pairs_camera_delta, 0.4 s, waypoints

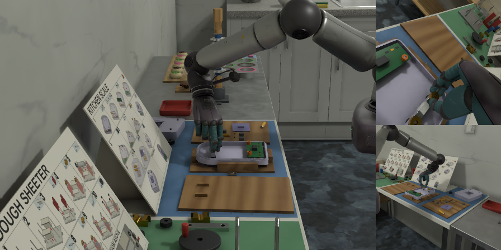R 71 57 1614, 2 94 34, 21 33 -92, 9, tips 15 33 124, 24 57 126, 7 59 125, -10 43 56, -22 42 51. Base. Camera 641, -2 -94 -33

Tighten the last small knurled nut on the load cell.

position x=+0 y=-1 z=+0 rotation rx=+1.0 ry=+53.3 rz=+19.1 grip=-9 thumb thumb_x=+4 thumb_y=+10 thumb_z=-3 index index_x=-1 index_y=-6 index_z=-2 middle middle_x=+0 middle_y=-4 middle_z=-2 ring ring_x=+0 ring_y=+0 ring_z=+0 little little_x=+0 little_y=+0 little_z=+0 | base forward=+0 left=+0 turn_left=+0.0
